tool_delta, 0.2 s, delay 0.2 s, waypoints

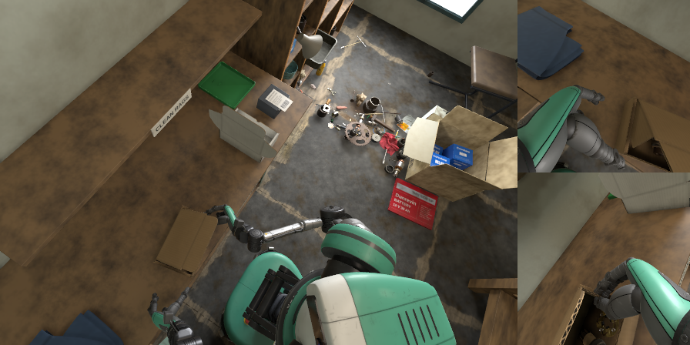R -64 1059 238, -92 40 -2, 9 25 96, 0, tips 17 38 124, 24 50 125, 7 53 125, -10 43 56, -22 42 51. L -161 1030 -34, 9 69 72, 92 -34 21, 96, tips 15 12 123, 23 -104 125, 6 -105 126, -10 -40 66, -21 -39 59. Base. Camera 1965, 12 92 37, 99 -13 0

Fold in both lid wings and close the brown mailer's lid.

R498499501501499500500t504533483i496490495m498481488r500499500l500500500 L539462503466468519500t500499501i500499500m500500500r500500499l499500499 B500500500
